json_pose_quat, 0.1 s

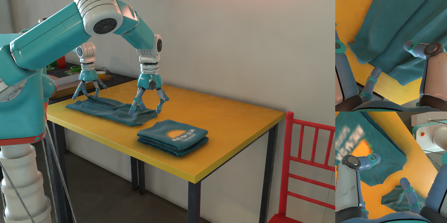R 469 -175 145, 0 0 -100, -58 81 0, 50, tips 0 -32 123, 96 0 108, 0 32 123, -92 0 113. L 306 350 47, 1 1 -100, 58 -82 0, 57, tips 0 35 123, 96 0 109, 0 -35 123, -96 0 108. Base. Camera 215 -1206 534, 27 89 -36, 96 -29 -1
{"right": {"position": [0.469, -0.175, 0.145], "rotation": [0.000, -0.305, 0.952, 0.002], "gripper": 0.050, "thumb": [0.000, -0.032, 0.123], "index": [0.096, 0.000, 0.108], "middle": [0.000, 0.032, 0.123], "ring": [-0.092, 0.000, 0.113]}, "left": {"position": [0.306, 0.350, 0.047], "rotation": [0.003, -0.953, -0.302, -0.008], "gripper": 0.057, "thumb": [0.000, 0.035, 0.123], "index": [0.096, 0.000, 0.109], "middle": [0.000, -0.035, 0.123], "ring": [-0.096, 0.000, 0.108]}, "base": [0.000, 0.000, 0.000]}

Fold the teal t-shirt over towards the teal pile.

{"right": {"position": [0.470, -0.175, 0.145], "ring": [-0.095, 0.000, 0.109]}, "left": {"position": [0.295, 0.358, 0.047], "rotation": [0.004, -0.949, -0.314, -0.007], "gripper": 0.056, "index": [0.096, 0.000, 0.108], "ring": [-0.097, 0.000, 0.108]}, "base": [0.000, 0.001, -0.014]}
